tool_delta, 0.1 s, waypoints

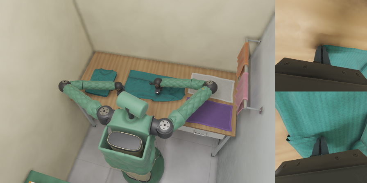R 43 1860 1148, 0 100 0, 27 0 96, 4. L -345 1864 1159, 4 99 13, 28 -14 95, 3. Base. Camera 2698, -8 84 54, 100 10 0

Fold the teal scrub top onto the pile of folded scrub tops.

R500497500499500500502 L500502502500500500502 B500500500
